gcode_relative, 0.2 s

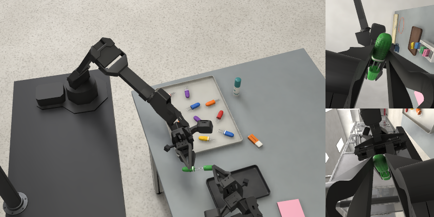R 481 -127 225, -35 93 -9, 24 0 -97, 17. L 412 -93 211, 10 -100 -1, 23 3 -97, 17. Camera 262 -794 1433, 6 61 -79, 99 -16 -4

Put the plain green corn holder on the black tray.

T1 G91 G1 X0.0 Y0.0 Z0.0 A0.0 B0.0 C0.0 S12.2
T2 G91 G1 X0.6 Y-0.2 Z0.1 A0.0 B0.0 C0.0 S12.3
